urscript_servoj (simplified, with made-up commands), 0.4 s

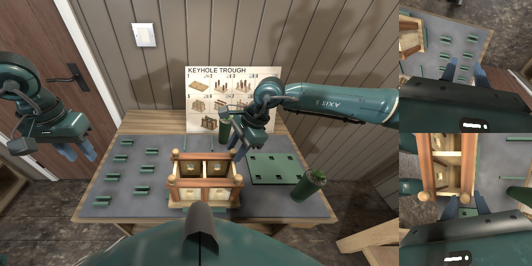R joints 88 42 -96 106 -82 73 138, 422 -107 158, -8 26 -96, 97 26 -1, 39. L joints 106 74 -100 126 -83 91 52, 354 295 230, 0 -1 -100, 0 100 -1, 39. Torso joints 444. Base. Head 0 45. Camera 111 0 555, 71 0 -71, 0 -100 0
right: servoj([1.5435, 0.7319, -1.6675, 1.8578, -1.4316, 1.2702, 2.4024])
right: rq_move(164)
left: servoj([1.8530, 1.2843, -1.7440, 2.1967, -1.4485, 1.5949, 0.9117])
left: rq_move(165)
set_torso([0.444])
set_base([0.000, 0.000, 0.0000])
set_head([0.0016, 0.7853])

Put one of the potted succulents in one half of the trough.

right: servoj([1.5720, 0.7369, -1.6530, 1.8715, -1.4145, 1.3025, 2.3969])
left: servoj([1.8529, 1.2855, -1.7439, 2.1979, -1.4488, 1.5948, 0.9116])
set_base([0.000, 0.000, 0.0002])
